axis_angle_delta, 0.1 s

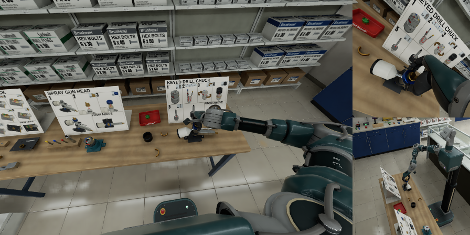R 486 -184 145, -1 1 -100, 100 -2 -1, 37, tips 11 21 124, 25 73 126, 7 74 126, -10 43 56, -22 42 51. Base. Head -8 52. Camera 129 -16 708, 61 -8 -79, -14 -99 0

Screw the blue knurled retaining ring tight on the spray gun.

position: 0.0 0.0 0.1; rotation: 0.00 -0.02 -1.00 20.0; gripper: 2.3; thumb: 0.9 3.3 -1.1; index: -0.3 -1.8 -0.5; middle: -0.2 -1.8 -0.7; ring: 0.0 0.0 0.0; little: 0.0 0.0 0.0
base: 0.0 0.0 0.0
